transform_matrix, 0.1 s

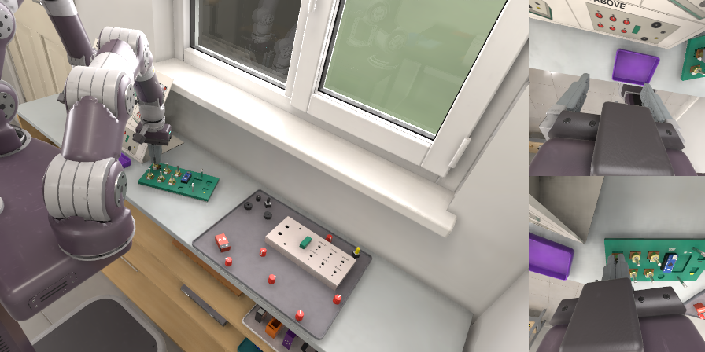R 429 115 796, 0 0 -100, 58 -82 0, 5. L 354 300 860, 0 0 -100, 0 -100 0, 94. Base. Camera -137 -637 1507, 67 40 -63, 60 -79 13
right matrix: 0.816 0.579 0.002 0.429 0.579 -0.816 -0.002 0.115 0.000 0.002 -1.000 0.796; gripper: 0.005
left matrix: 1.000 0.000 -0.002 0.354 0.000 -1.000 0.003 0.300 -0.002 -0.003 -1.000 0.860; gripper: 0.094
base: 0.000 0.000 0.000

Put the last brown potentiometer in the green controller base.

right matrix: 0.821 0.572 0.001 0.429 0.572 -0.821 -0.003 0.115 -0.001 0.003 -1.000 0.792; gripper: 0.000
